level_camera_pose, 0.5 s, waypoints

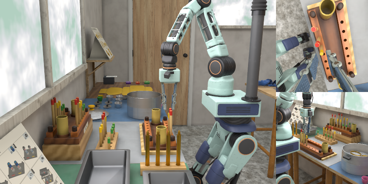R 153 359 1341, 1 100 1, -100 1 -3, 26. Base. Camera 541, 0 21 98, 100 0 0
R538590585501600501400501497026 B500500500

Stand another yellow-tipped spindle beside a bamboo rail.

R516581575501600500400501498026
